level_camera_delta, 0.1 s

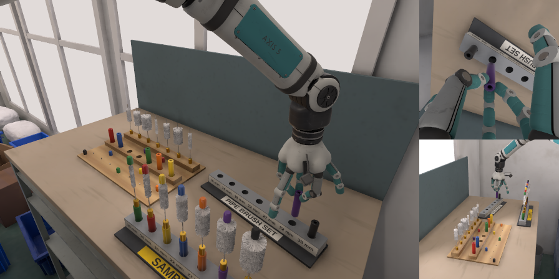R 221 383 458, 10 99 3, -33 0 94, 12, tips 0 -14 146, 89 -29 145, 9 12 146, -7 10 146, -89 -29 145. Base. Camera 517, 1 47 88, 100 -2 0

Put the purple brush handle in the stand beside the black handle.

R500509499497500504488t501514492i500500500m492488492r506491494l499500500 B500500500
